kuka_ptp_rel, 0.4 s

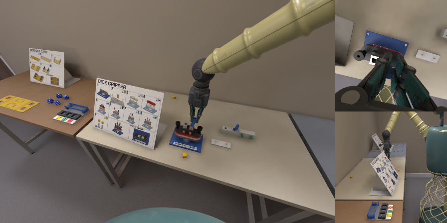R joints 148 18 32 119 -43 -49 66, 612 -84 174, 1 -1 -100, -23 -97 0, 11. Torso joints 597. Base. Camera 135 7 604, 76 7 -65, 9 -100 0

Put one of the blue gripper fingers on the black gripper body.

PTP_REL {A1 -0.82, A2 -0.08, A3 -0.21, A4 0.23, A5 -0.92, A6 0.84, A7 0.61}
GRIP(6.2)
SET_torso({t1 1.0})
